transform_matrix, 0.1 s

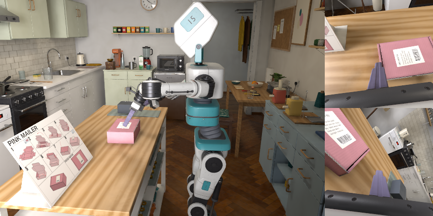R 476 -184 142, 83 -22 -50, 25 -66 70, 0. L 491 129 128, 50 -3 -87, 0 -100 3, 0. Base. Camera 163 1542 640, 8 -96 -28, -100 -8 0
right matrix: 0.492 0.249 0.834 0.476 0.713 -0.665 -0.222 -0.184 0.500 0.704 -0.504 0.142; gripper: 0.000
left matrix: 0.866 -0.005 0.500 0.491 0.011 -1.000 -0.027 0.129 0.499 0.029 -0.866 0.128; gripper: 0.000
base: 0.000 0.000 0.000

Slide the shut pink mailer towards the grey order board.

right matrix: 0.627 0.211 0.750 0.480 0.511 -0.838 -0.192 -0.175 0.588 0.503 -0.633 0.138
left matrix: 0.833 0.009 0.553 0.486 0.006 -1.000 0.007 0.151 0.553 -0.003 -0.833 0.131
